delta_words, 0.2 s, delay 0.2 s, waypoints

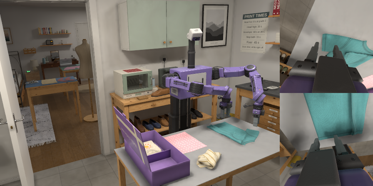R 676 699 1681, 0 100 0, -90 0 -43, 50. L 857 715 1533, 0 100 0, -62 0 -79, 50. Base. Camera 786, -1 27 96, 100 5 0

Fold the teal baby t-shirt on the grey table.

R right 18 down 18 away 32 tipaway 0 L left 1 down 9 near 1 tipaway 0 B500500500
